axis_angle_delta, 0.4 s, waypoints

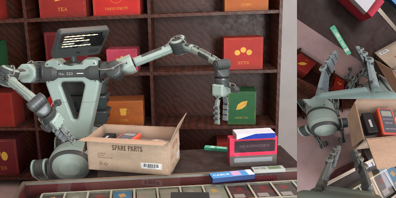R 538 83 697, -58 23 -78, 45 89 -7, 40. L 317 732 714, 0 -1 -100, 84 -55 0, 60. Camera 2128 595 1240, -97 -10 -23, -9 99 -4

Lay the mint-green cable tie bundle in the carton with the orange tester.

right position: -0.8 1.9 -3.8; rotation: 0.09 0.80 -0.60 7.8
left position: -0.2 6.8 -5.9; rotation: 0.03 -0.01 1.00 13.4
